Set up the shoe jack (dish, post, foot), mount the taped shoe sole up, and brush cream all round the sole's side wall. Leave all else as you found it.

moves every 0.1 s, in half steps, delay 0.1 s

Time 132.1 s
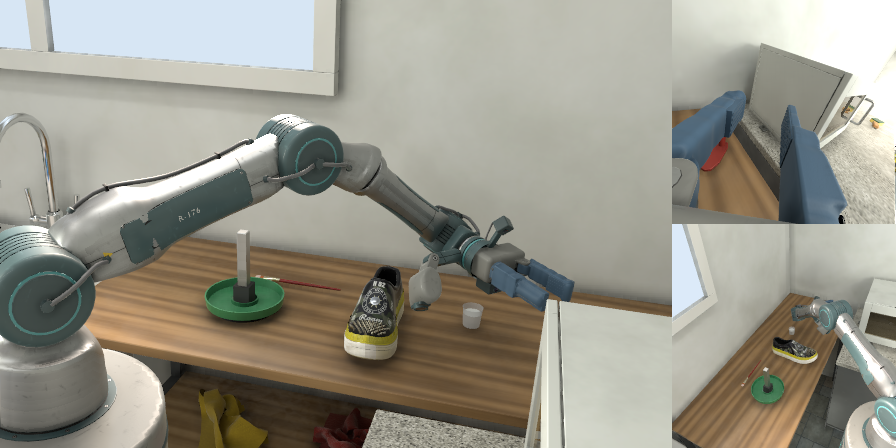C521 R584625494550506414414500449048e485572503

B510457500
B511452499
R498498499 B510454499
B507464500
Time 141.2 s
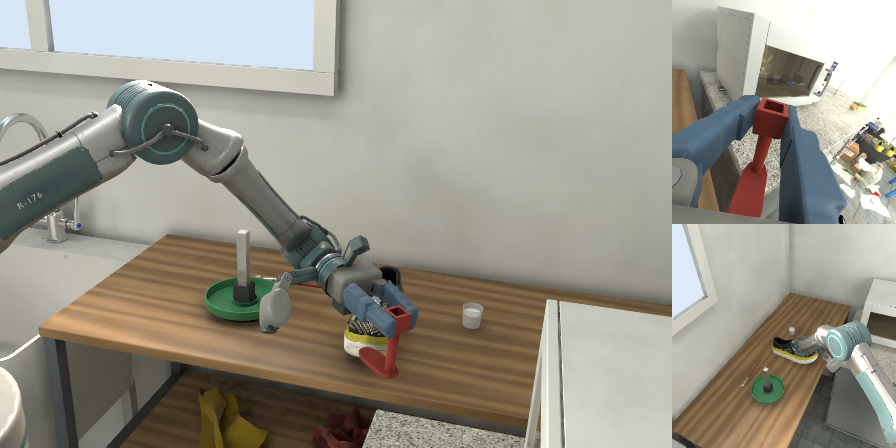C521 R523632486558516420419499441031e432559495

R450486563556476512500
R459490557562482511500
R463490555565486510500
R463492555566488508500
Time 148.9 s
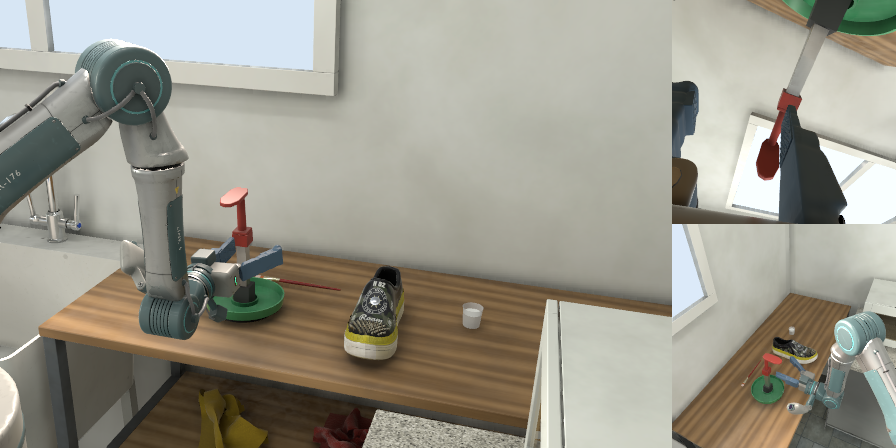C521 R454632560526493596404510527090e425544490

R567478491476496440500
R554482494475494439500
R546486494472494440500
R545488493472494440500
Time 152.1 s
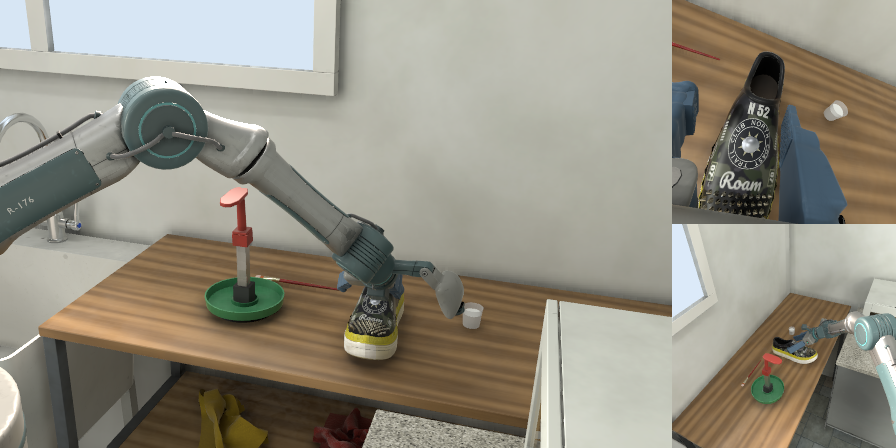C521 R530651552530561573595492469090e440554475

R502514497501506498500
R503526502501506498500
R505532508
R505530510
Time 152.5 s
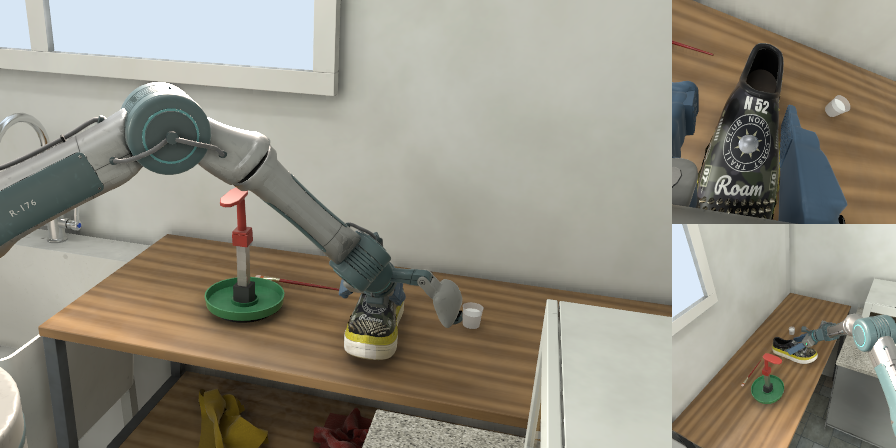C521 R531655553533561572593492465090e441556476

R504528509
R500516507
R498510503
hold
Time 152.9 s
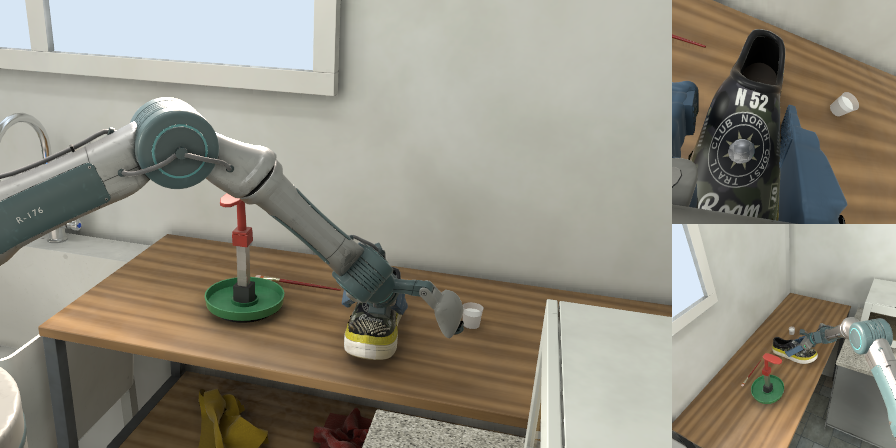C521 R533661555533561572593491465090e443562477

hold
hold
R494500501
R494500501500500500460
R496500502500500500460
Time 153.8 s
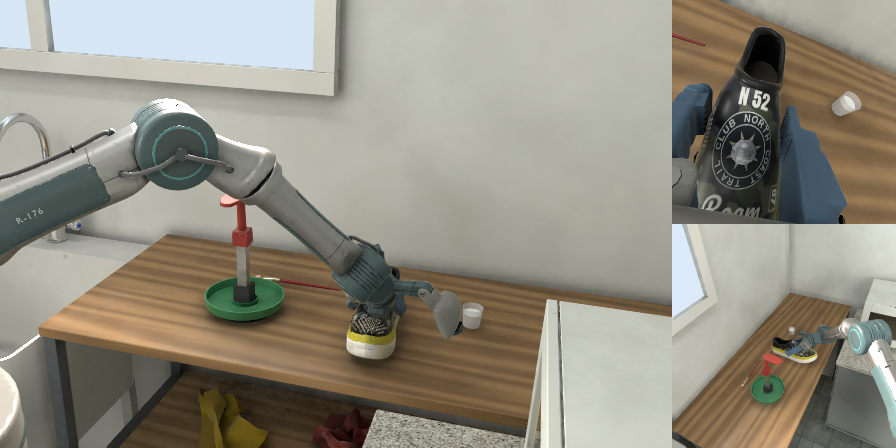C521 R532661555533561572593491465079e443562478

R496486500500500500490
R497474501500500500490
R498460499501500498490
R497448498501500498490
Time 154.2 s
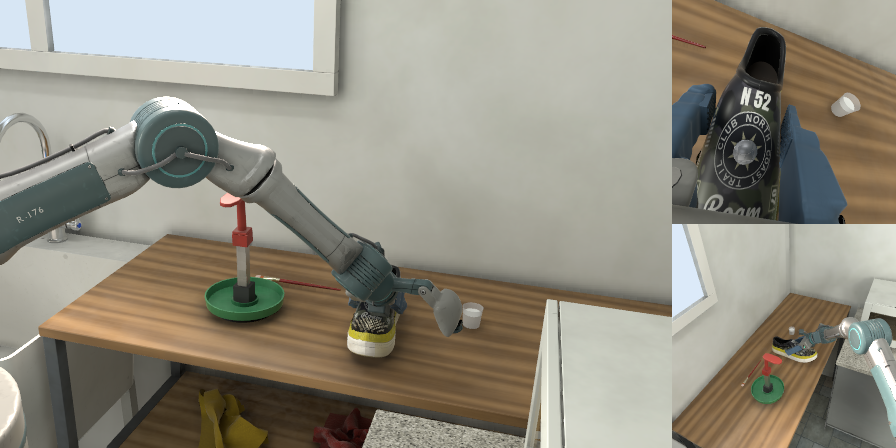C521 R533660555533561572593492465076e443561478

R495440497500500500490
R497444498
R497458498
R498478499
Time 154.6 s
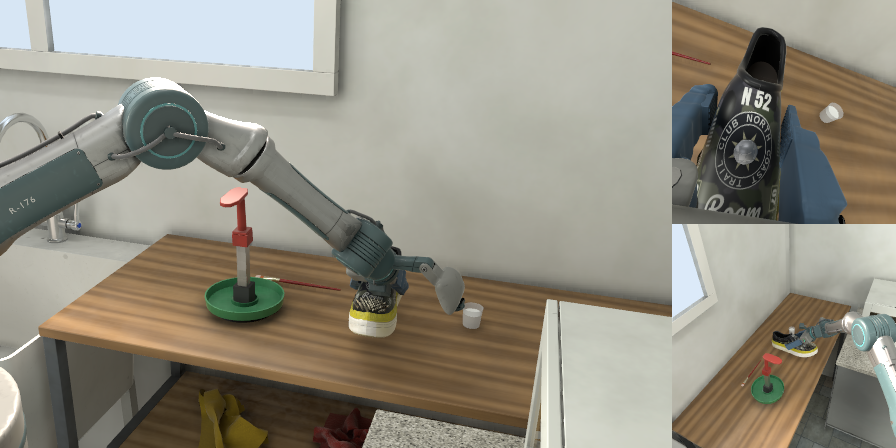C521 R532649555533561572593491465075e440554476

hold
hold
R496494500
hold
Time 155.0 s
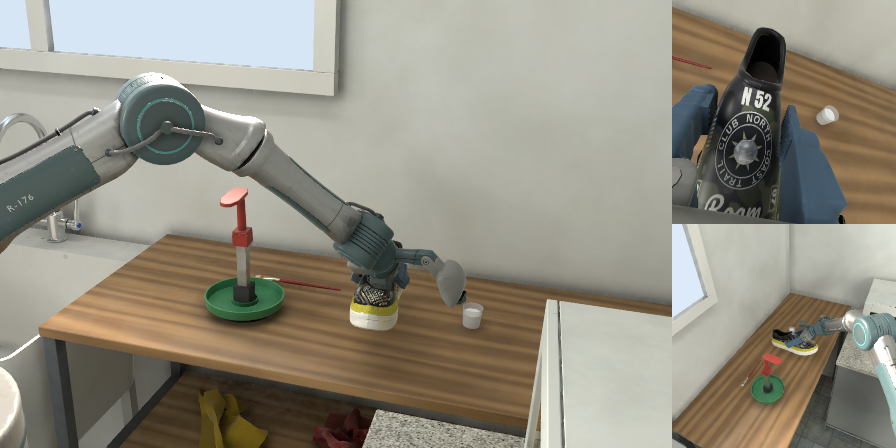C521 R533647555533561572593491465075e439553476

hold
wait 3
B497500500
B487501500
R493494496502500501500 B474501500
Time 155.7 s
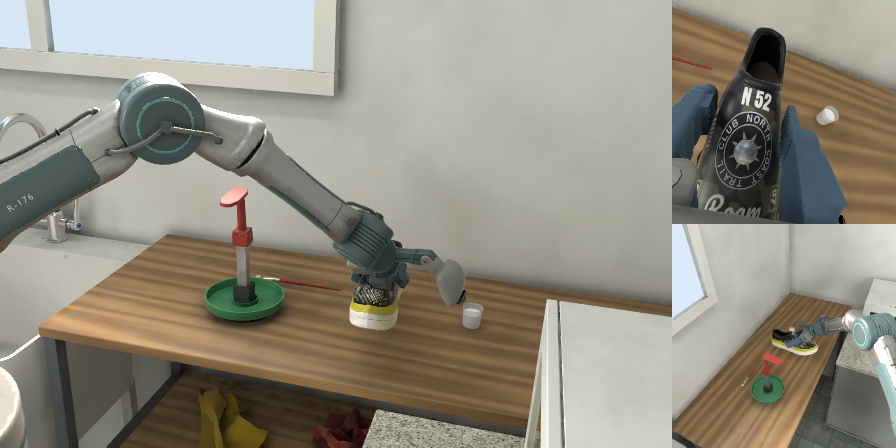C521 R533647555533561572593491465075e439553476

B461502500
R494490494 B450502500
B443503500
B440503500
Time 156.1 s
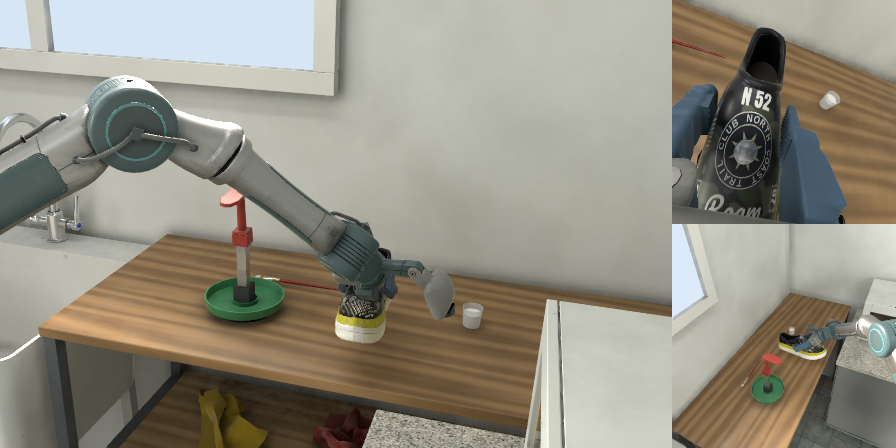C521 R525646541533561572593491465075e431552462

B439503500
B442503500
B449503500
B459502500
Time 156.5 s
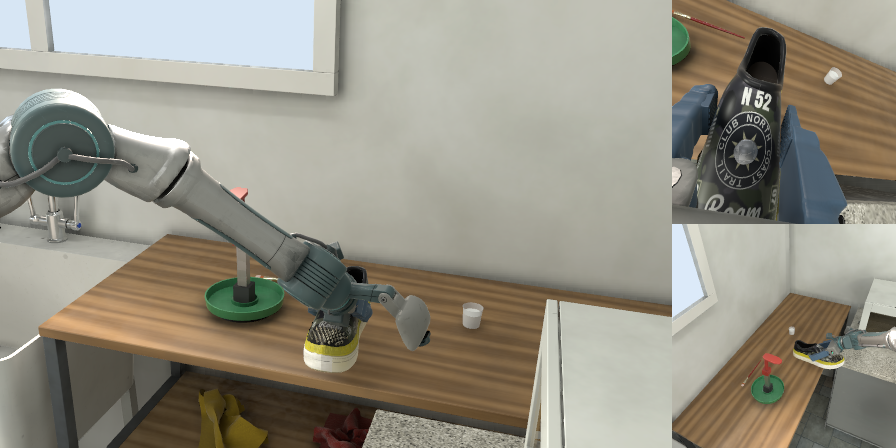C521 R512646518533561572593492465075e419553439

B471501500
B484500500
hold
hold
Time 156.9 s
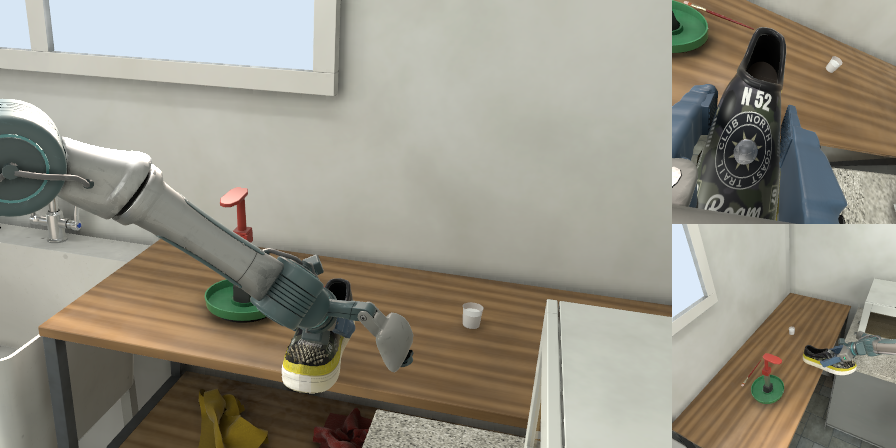C521 R505646507533561572593491464075e412554428

hold
hold
hold
hold
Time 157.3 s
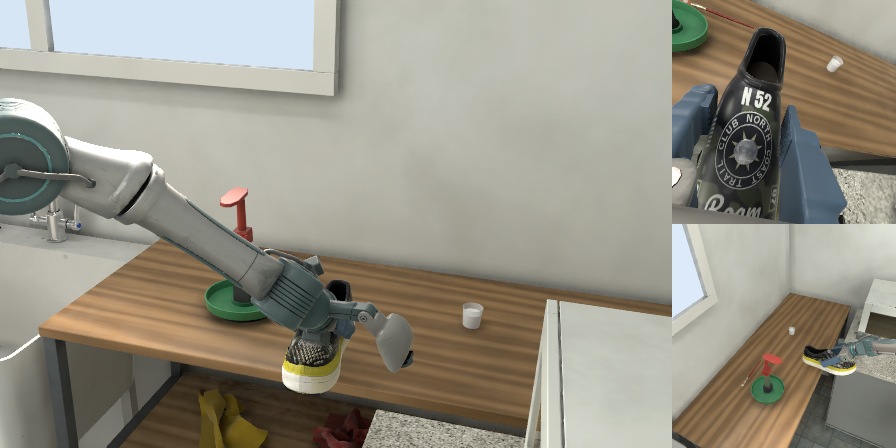C521 R505647507533561572593491465075e412553427

hold
R485484509501500503500
R471470520502500508500
R451454536506500525500
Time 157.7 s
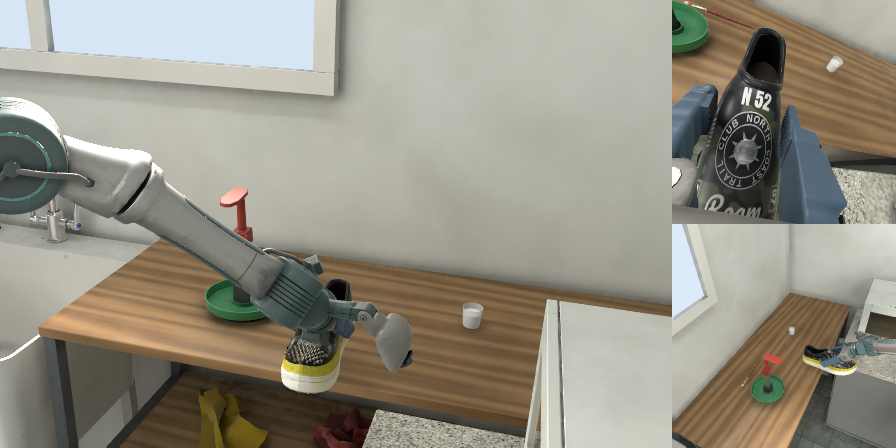C521 R505646507533561572593492465075e412552428

R440446547513500544500
R443446545517500556500
R448452538518500561500
R454458532519500564500
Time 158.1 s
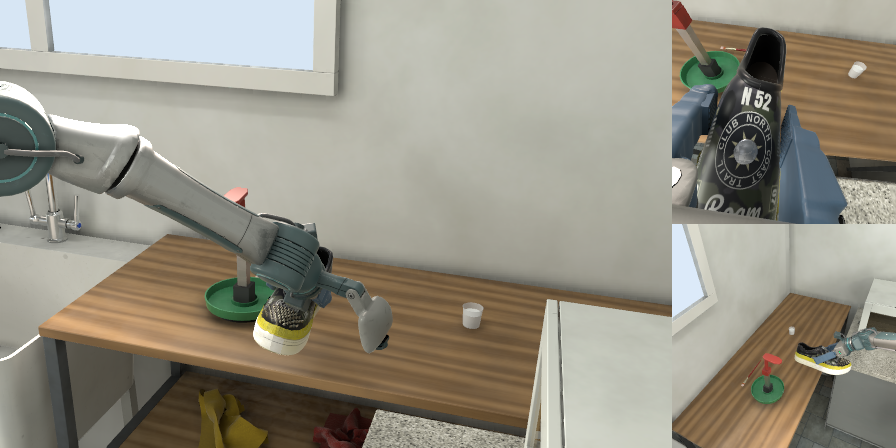C521 R494636516516562577591521464075e409549429

R456458532519500564500
R457460530519500564500
R457458530519502564500
R457456530519500564500
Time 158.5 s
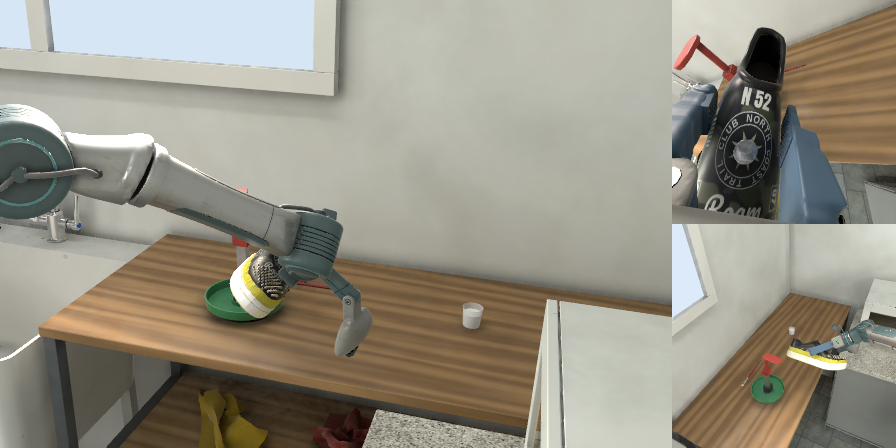C521 R484628524488553584569565469075e413557430

R457456530519500564500
R460456529519500564500
R460456529520500562500
R460456529520500562500
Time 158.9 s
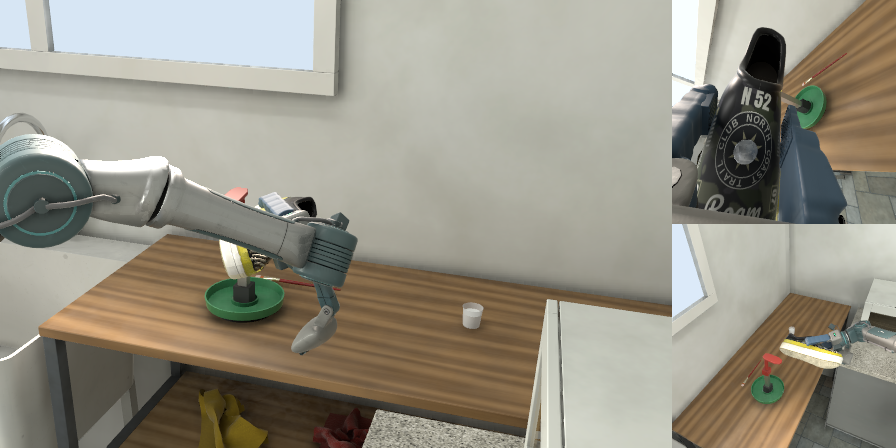C521 R476619530469531590530593478075e416565433

R460456529520502562500
R463454529520502562500
R464454527518500561500
R464456527518500561500
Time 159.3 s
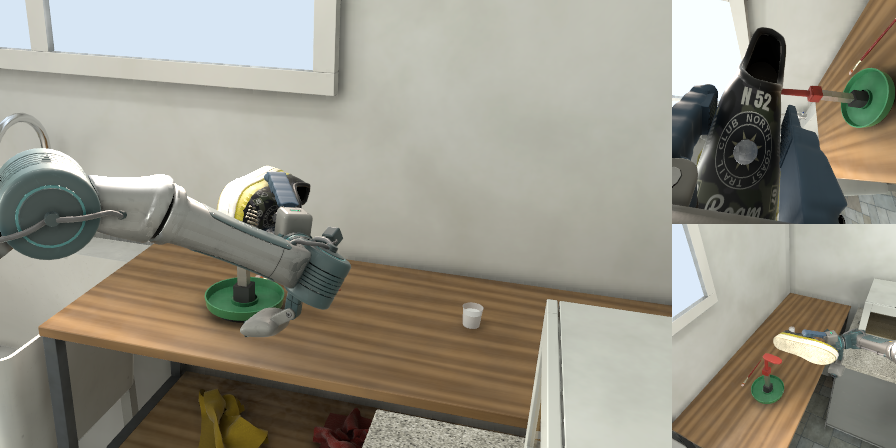C521 R468610537462501593483598492075e416569436

R464456527518500561500
R466456528518500561500
R466458528518500561500
R466460528518502561500
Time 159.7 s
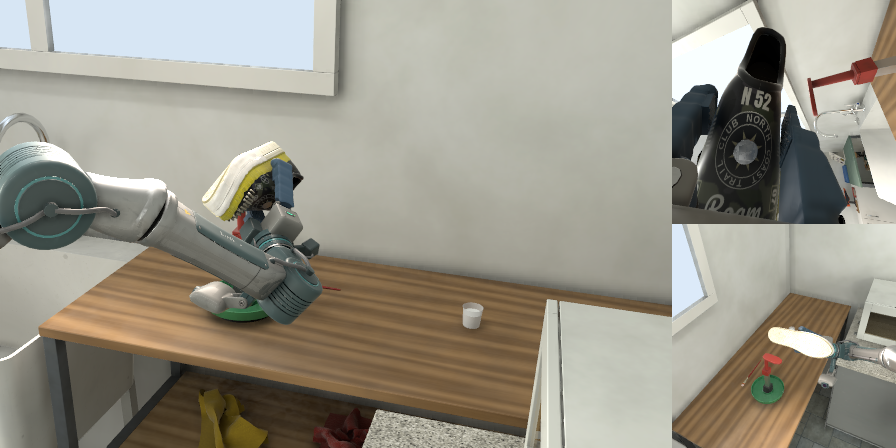C521 R461601543469473591439579503075e412568441

R464458527518502561500
R460458529518500561500
R456458532517500558500
R444464536516502550500
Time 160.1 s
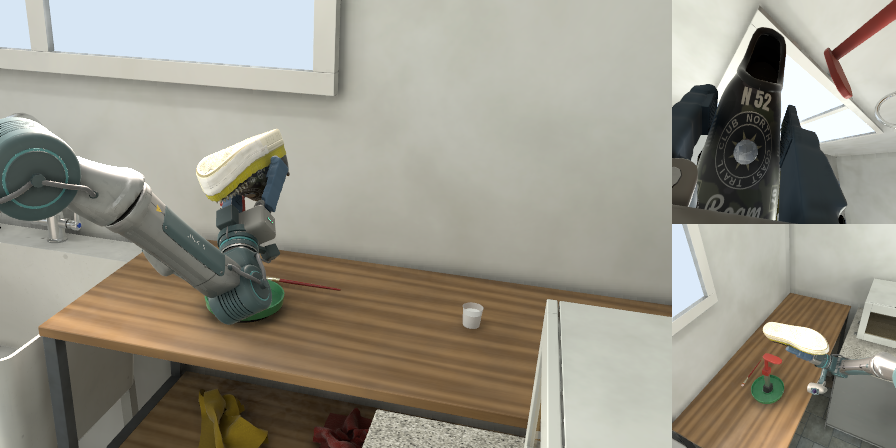C521 R454593550489451586409540512075e404562449

R434472536512502541500
R442494527507500523500
R463516514503498507500
R485522505
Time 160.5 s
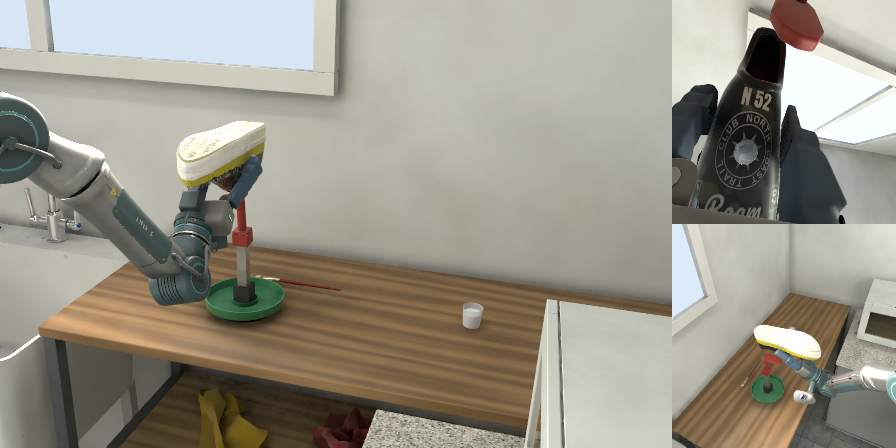C521 R441588557508443582402509515075e393555457

R494514501
hold
R495498497
hold
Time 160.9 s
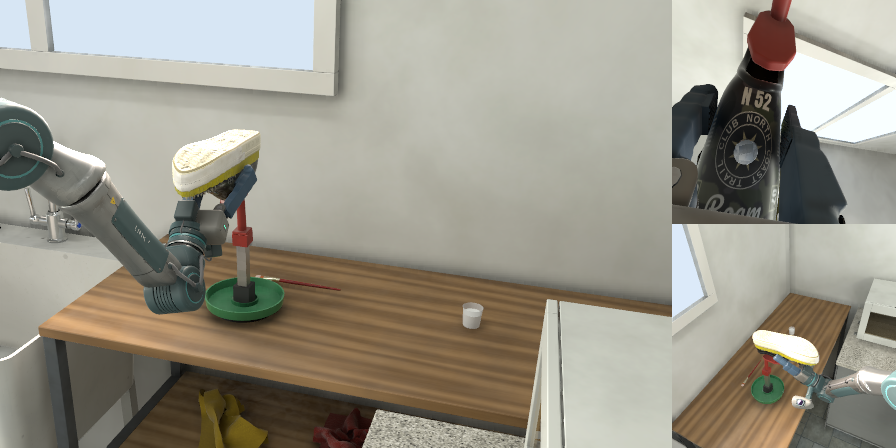C521 R440592558507442581401509514075e393558459

hold
hold
hold
R496498495504500498500
R494500491510500499500
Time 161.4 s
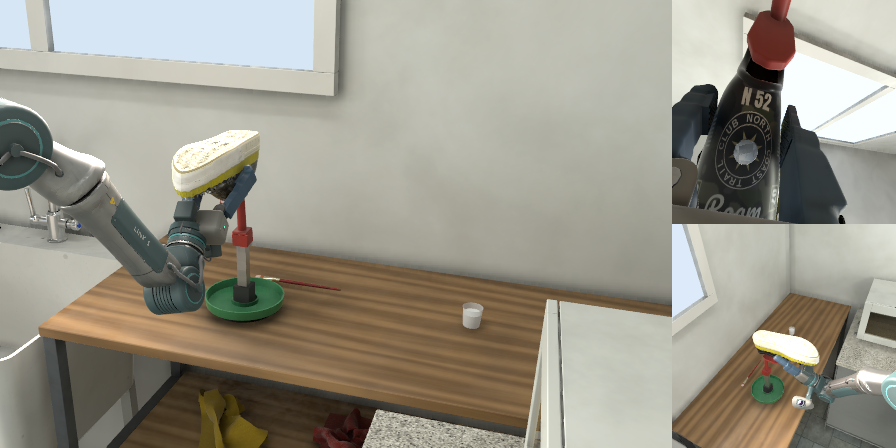C521 R440592558507442581401509514075e393558459

R493508489514498500500
R491514487514498500500
R494520491510500499500
R494522498
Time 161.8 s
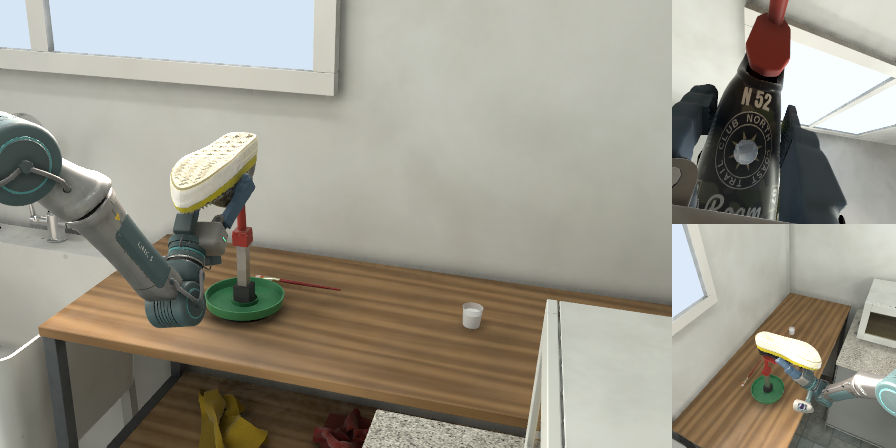C521 R439597555507434575401507515075e395565462

R497520505
R498520506
R499520509
R500518512
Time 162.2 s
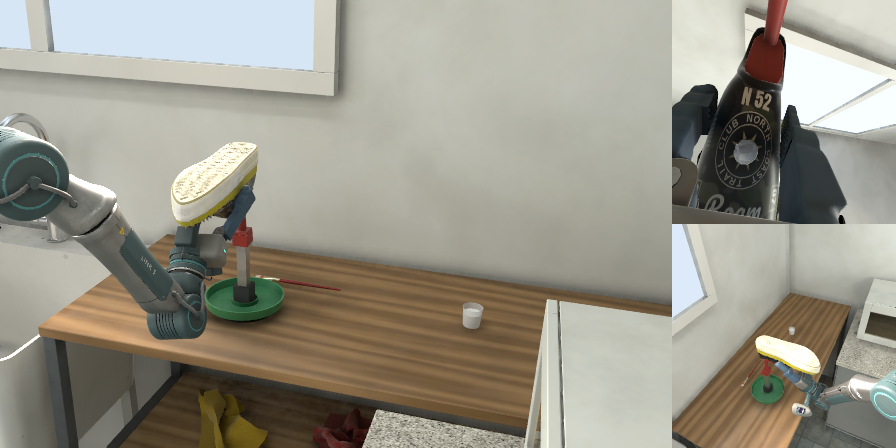C521 R439601556506434575401507515075e395569463

R502518515
R503516518500500500490
R502514520500500500490
R502514523498500499490
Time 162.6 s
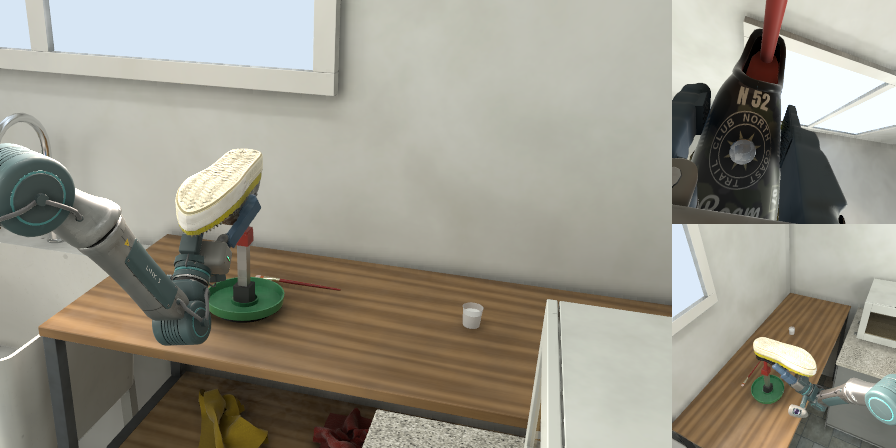C521 R440606560506434574401507514082e396576465

R504512524498500499490
R505512527500500500490
R505512529500500500490
R503512528498500499490
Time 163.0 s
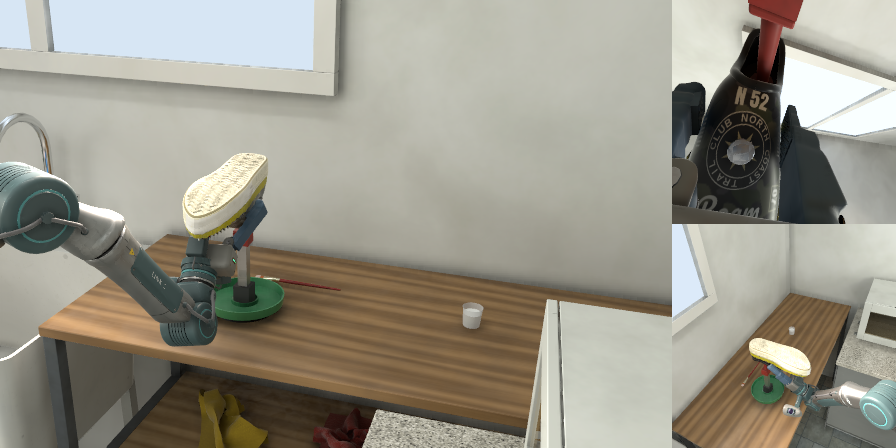C521 R442610566506434574401507514085e396582467

R502508523
R500502514
R498500506
hold
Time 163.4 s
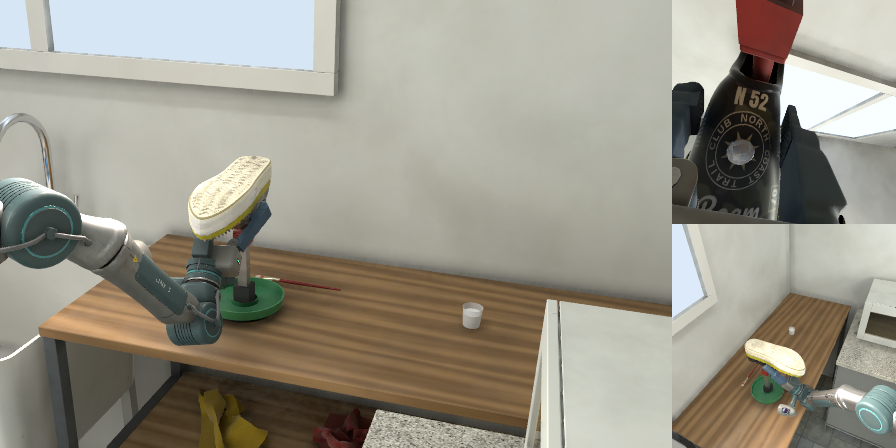C521 R443612571506434575401507514086e395589469

hold
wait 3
R499496497
hold
hold
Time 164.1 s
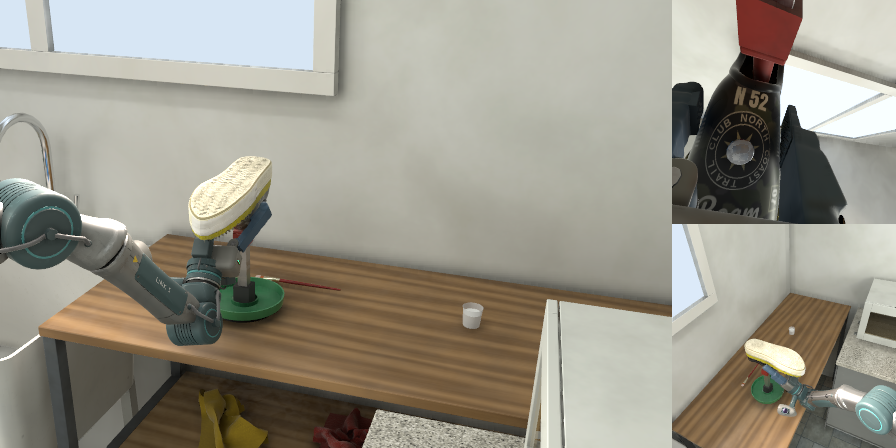C521 R443612571506434575401507514086e395589469

R496494500
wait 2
R497498498
R496500500
R496502500
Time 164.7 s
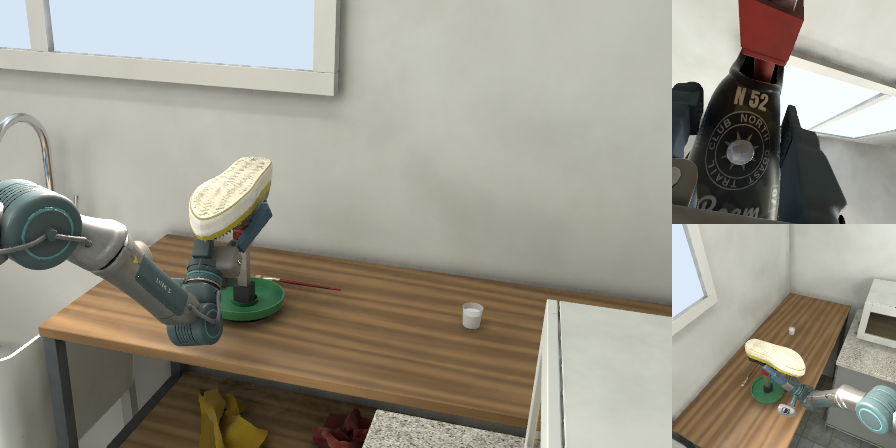C521 R443612571506434575401507514086e395589469

R496502500500500500500
R496502500
R496502500
R496504500
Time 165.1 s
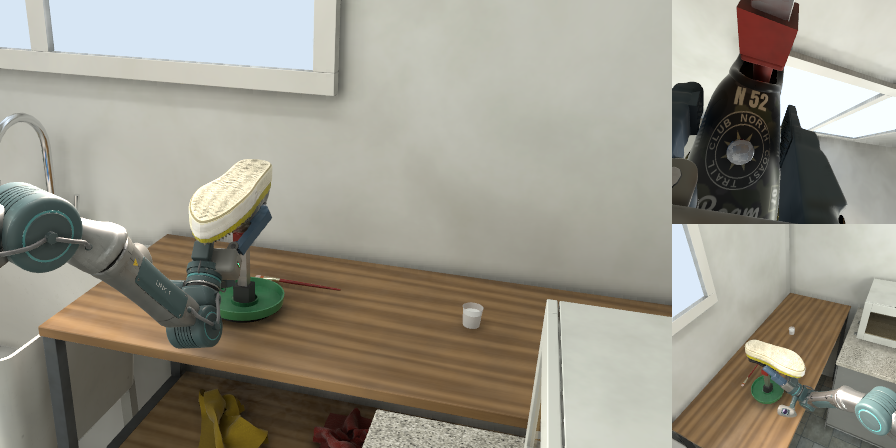C521 R443613571506434575401507514086e395590469

R497496501
R498496499
R497496498
hold
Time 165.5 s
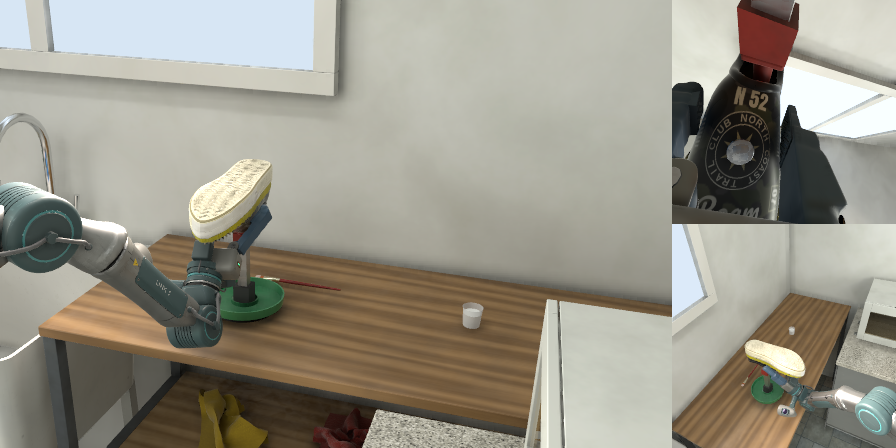C521 R443614571506434575401507514086e395590469

hold
hold
R497496498502500501510
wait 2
R495500497
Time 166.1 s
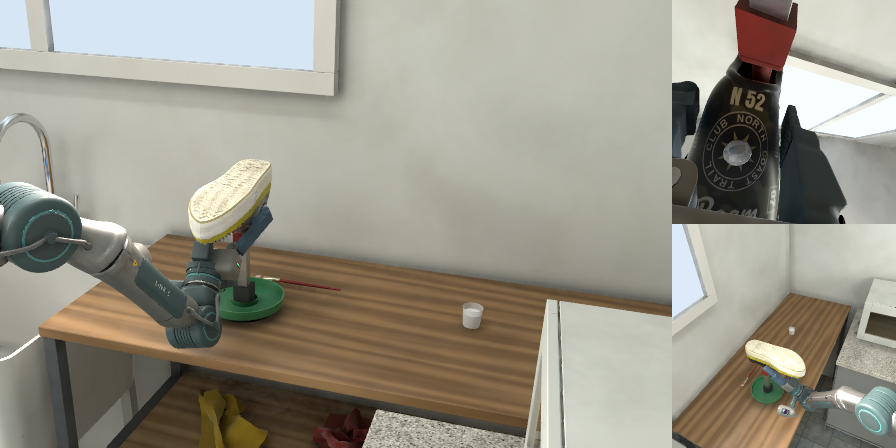C521 R443613571507434575401506514090e395590469

R492506495498500499500
R489516491490500501500
R489526484481500504500
R488532474471500508500
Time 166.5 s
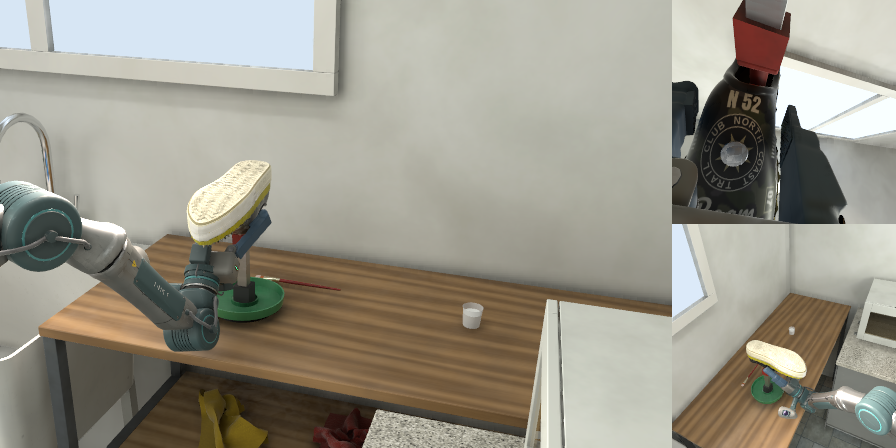C521 R442616570507436577401506514090e395589469

R485536467463500510500
R484538459460500510500
R482540450463498510500
R457532456471498508500
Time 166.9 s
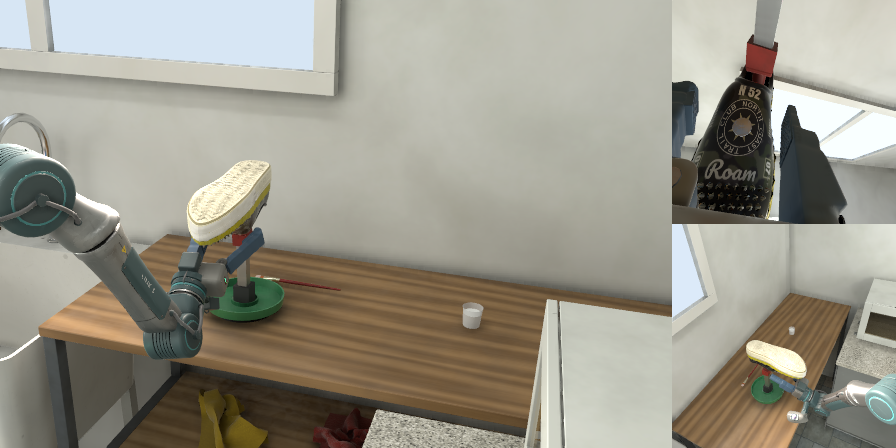C521 R440624563511458590401503514090e396573464

R429518469483500504500
R405506492493500500500
R394498514
R391496523
